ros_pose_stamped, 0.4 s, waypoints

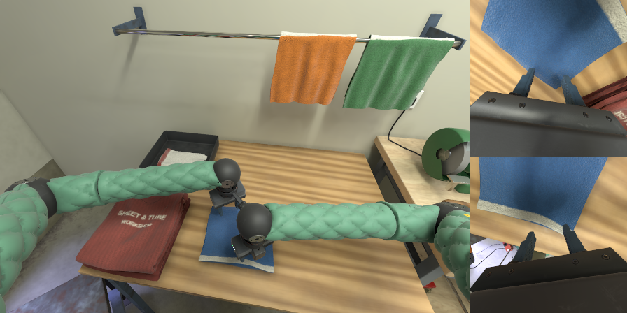R 446 -49 871, 9 -2 -100, 40 -91 5, 54. L 607 24 871, 10 -2 -100, -41 91 -6, 54. Base. Head 0 41. Camera 148 0 1532, 75 0 -66, 0 -100 0
right_pose: {position: {x: 0.4458, y: -0.0490, z: 0.8708}, orientation: {x: 0.977, y: 0.208, z: 0.044, w: 0.017}}
right_gripper: {position: 0.0541}
left_pose: {position: {x: 0.6068, y: 0.0239, z: 0.8710}, orientation: {x: -0.209, y: 0.977, z: -0.020, w: 0.045}}
left_gripper: {position: 0.0544}
base: {forward: 0.0000, left: 0.0000, turn_left: 0.000}
head: {pan: 0.002, tilt: 0.716}

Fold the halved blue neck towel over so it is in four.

right_pose: {position: {x: 0.4606, y: -0.0114, z: 0.8595}, orientation: {x: 1.000, y: -0.022, z: 0.003, w: 0.004}}
left_pose: {position: {x: 0.6289, y: -0.0177, z: 0.8595}, orientation: {x: 0.022, y: 1.000, z: -0.002, w: 0.008}}
head: {pan: 0.005, tilt: 0.717}
